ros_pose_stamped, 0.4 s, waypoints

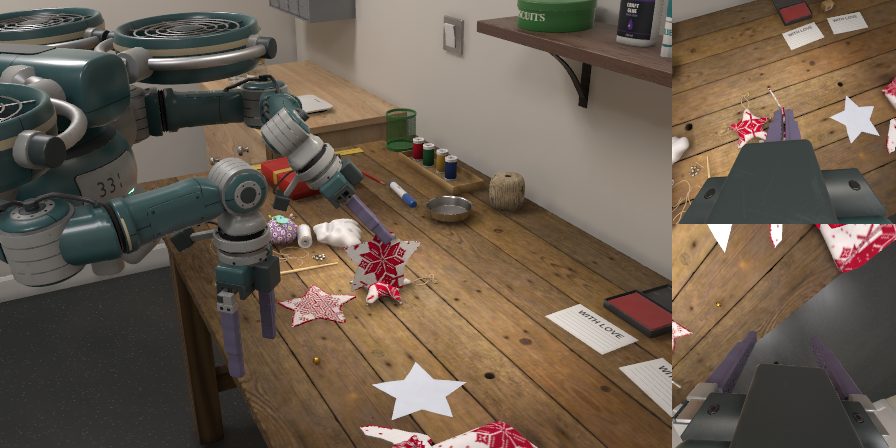R 407 -103 880, 0 0 -100, 0 -100 0, 80. L 486 197 918, 57 27 -78, 48 -88 5, 3. Camera 832 -815 1436, -35 84 -42, 93 37 -4
right_pose: {position: {x: 0.4071, y: -0.1035, z: 0.8798}, orientation: {x: -1.000, y: 0.000, z: 0.000, w: 0.000}}
right_gripper: {position: 0.0800}
left_pose: {position: {x: 0.4862, y: 0.1972, z: 0.9176}, orientation: {x: -0.911, y: -0.239, z: -0.329, w: 0.061}}
left_gripper: {position: 0.0034}

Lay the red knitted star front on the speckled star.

right_pose: {position: {x: 0.4070, y: -0.1034, z: 0.8796}, orientation: {x: -1.000, y: 0.000, z: 0.000, w: 0.000}}
left_pose: {position: {x: 0.3846, y: 0.1453, z: 0.8863}, orientation: {x: -0.910, y: -0.252, z: -0.323, w: 0.064}}
left_gripper: {position: 0.0033}
